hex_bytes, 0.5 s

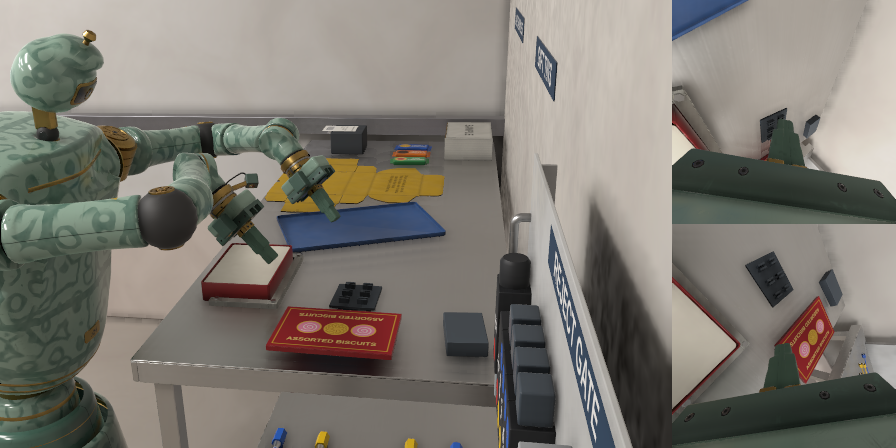R -141 535 1267, 65 72 -25, 58 -68 -44, 0. L -22 532 1472, 55 71 -45, 67 -69 -27, 0. Base. Camera 651, -1 35 94, 100 3 0

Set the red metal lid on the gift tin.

5F59FFA38AEE8476F667654F8D1A15A8D8196D4676800800800
